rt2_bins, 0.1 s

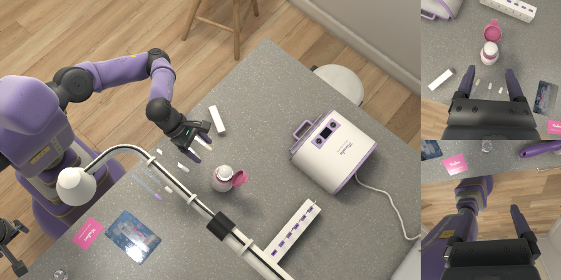R 259 -216 241, 0 0 -100, 0 -100 0, 68. L 423 279 189, 69 18 -71, 25 -97 0, 54. Camera 696 -63 1382, -21 30 -93, 74 67 4

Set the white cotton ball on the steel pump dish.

1 128 128 128 128 128 128 0 128 128 128 128 128 128 54
